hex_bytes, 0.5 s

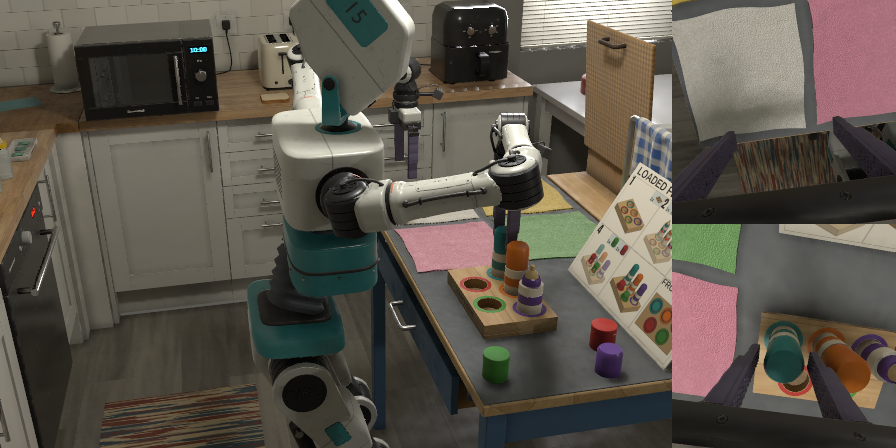R 359 788 1608, 0 100 1, 18 1 -98, 64. L 166 756 2005, 0 100 0, 17 0 -98, 128. Base. Camera 1776, -1 42 91, 100 3 0

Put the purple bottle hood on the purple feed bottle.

9DE8007E57F78028027FD800800800800800800000800800800
